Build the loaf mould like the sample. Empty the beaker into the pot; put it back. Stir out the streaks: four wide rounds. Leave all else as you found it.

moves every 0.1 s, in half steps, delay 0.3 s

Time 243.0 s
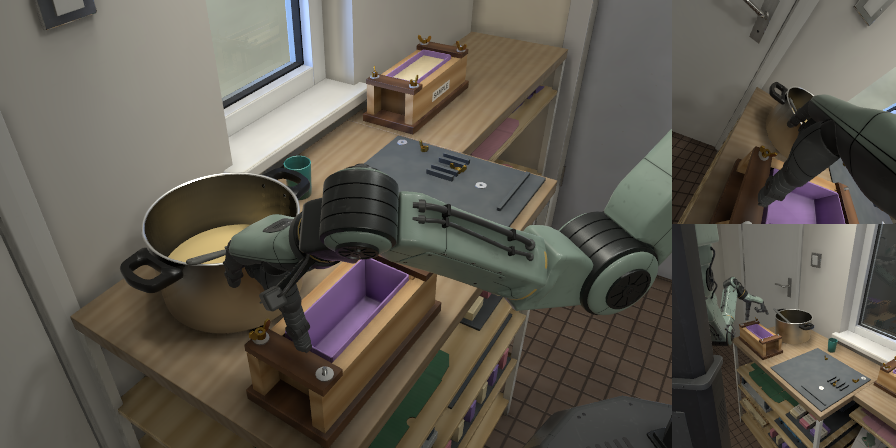C537 R471638392491599509431487571082t520488648i519625648m508552590r486549580e573624393

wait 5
Rt500504501i500497501
R508498509500502502500t500507501i500491502
R519496523500504502500t500510501i500488502
R532492543500508502500t499511500i500487501
R546488563498512502500t499511500i500489500
R559488575498516502500t500511500i500490500
R564488580500516502500t500509499i500490495
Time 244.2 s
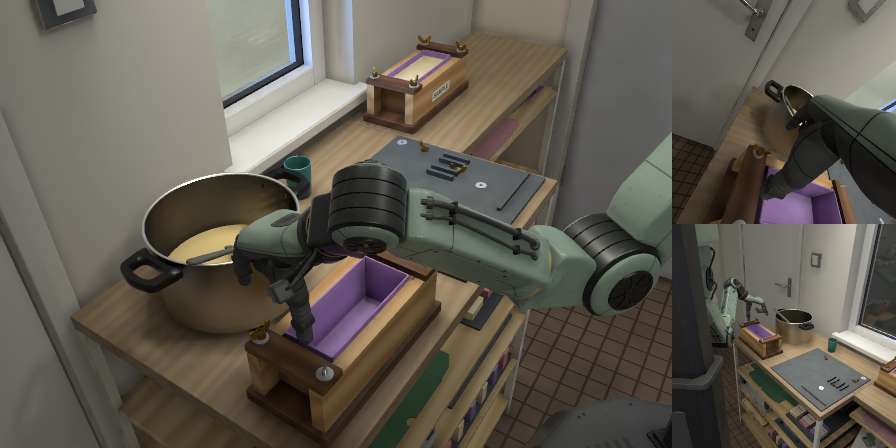C537 R474637396490599510433486573068t520496649i519614650m508552590r486549580e574625394

R564486582500516502500t500510494i500490489
R564486582500516500500t501511487i502490485
R564488584500516500500t502510484i503491485
R564490584502518502500i502491491
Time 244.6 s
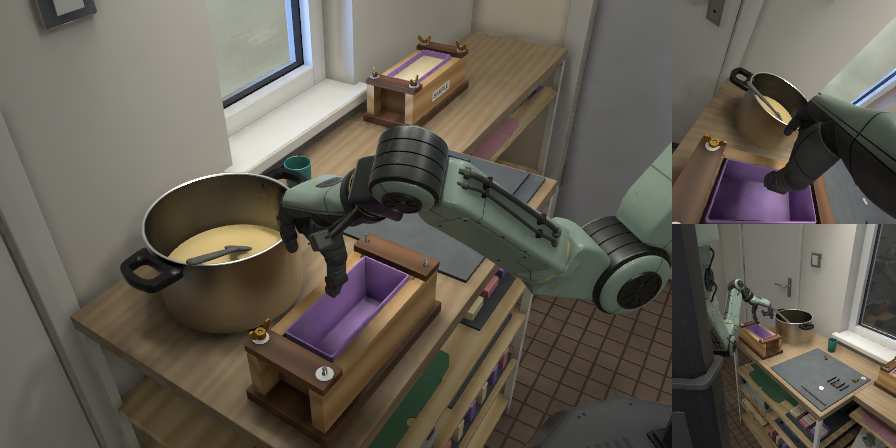C537 R487634412489599510441485580048t520509648i519600648m508552590r486549580e582631400

R564494582504518501500t501506491i501491495
R564496582504516501500t501506496i500497499
R564498584504516501500t500504497i500497499
R564500584504518501500t500502499i500498500
